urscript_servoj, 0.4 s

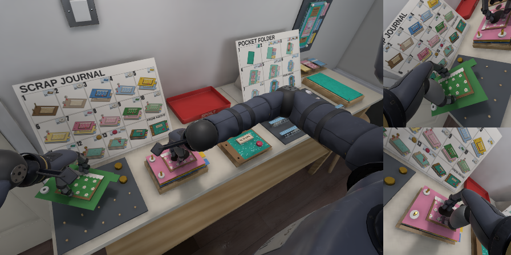R joints 76 17 -88 114 40 -100 97, 475 11 68, 1 0 -100, 100 -9 1, 18, tips 15 30 124, 24 62 126, 6 65 126, -9 40 66, -22 39 60. L joints 62 74 -64 112 82 -55 2, 509 300 94, 0 0 -100, -83 56 0, 57, tips 14 -11 125, 24 -81 126, 7 -85 125, -10 -43 56, -22 -41 51. Torso joints 604. Base. Camera 106 206 598, 61 -39 -69, -50 -86 6
servoj([1.3293, 0.3038, -1.5354, 1.9930, 0.6926, -1.7387, 1.6927]) # right
rq_move(207) # right
set_thumb([0.015, 0.030, 0.124]) # right
set_index([0.024, 0.062, 0.126]) # right
set_middle([0.006, 0.065, 0.126]) # right
set_ring([-0.009, 0.040, 0.066]) # right
set_little([-0.022, 0.039, 0.060]) # right
servoj([1.0908, 1.2958, -1.1235, 1.9542, 1.4295, -0.9582, 0.0336]) # left
rq_move(104) # left
set_thumb([0.014, -0.011, 0.125]) # left
set_index([0.024, -0.081, 0.126]) # left
set_middle([0.007, -0.085, 0.125]) # left
set_ring([-0.010, -0.043, 0.056]) # left
set_little([-0.022, -0.041, 0.051]) # left
set_torso([0.604])
set_base([0.000, 0.000, 0.0000])

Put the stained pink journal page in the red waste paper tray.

servoj([1.3287, 0.3040, -1.5364, 1.9919, 0.6914, -1.7376, 1.6924]) # right
rq_move(247) # right
set_thumb([0.015, 0.037, 0.125]) # right
set_index([0.024, 0.052, 0.126]) # right
set_middle([0.006, 0.055, 0.126]) # right
set_ring([-0.010, 0.040, 0.066]) # right
servoj([1.0911, 1.2949, -1.1234, 1.9532, 1.4297, -0.9589, 0.0332]) # left
rq_move(143) # left
set_thumb([0.017, -0.042, 0.118]) # left
set_index([0.023, -0.066, 0.124]) # left
set_middle([0.006, -0.070, 0.122]) # left
set_ring([-0.010, -0.044, 0.055]) # left
set_little([-0.021, -0.041, 0.051]) # left
set_base([0.000, 0.000, -0.0002])
